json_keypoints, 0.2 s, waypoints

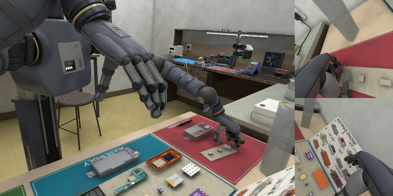R 519 -322 1115, 0 0 -100, 100 0 0, 96, tips 15 -12 123, 21 106 124, 4 106 125, -13 107 122, -28 104 102. L 740 140 797, 1 0 -100, -100 7 -1, 18, tips 17 -24 106, 17 -70 108, 7 -43 74, -10 -40 66, -21 -39 59. Base. Camera 661 -616 1242, -32 88 -35, 93 36 4
{"right": {"points": [518.6, -322.2, 1235.4, 460.6, -322.2, 1115.4, 576.6, -322.1, 1115.4], "thumb": [14.9, -12.0, 123.1], "index": [21.1, 105.6, 124.2], "middle": [3.9, 106.3, 125.3], "ring": [-12.5, 106.7, 121.6], "little": [-28.1, 104.4, 102.2]}, "left": {"points": [738.8, 139.9, 917.0, 721.7, 141.1, 796.7, 759.3, 138.3, 797.3], "thumb": [17.3, -23.7, 106.0], "index": [16.9, -69.8, 107.6], "middle": [6.5, -43.1, 74.1], "ring": [-10.0, -39.9, 66.0], "little": [-21.4, -39.4, 59.4]}, "base": [0.0, 0.0, 0.000]}

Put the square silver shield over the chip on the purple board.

{"right": {"points": [518.8, -322.6, 1235.0, 460.8, -322.6, 1115.1, 576.8, -322.6, 1115.0]}, "left": {"points": [740.6, 138.3, 910.8, 723.5, 139.7, 790.5, 761.5, 137.0, 791.1], "index": [17.4, -69.7, 107.9], "middle": [6.5, -43.1, 74.2], "little": [-20.8, -39.4, 59.0]}}
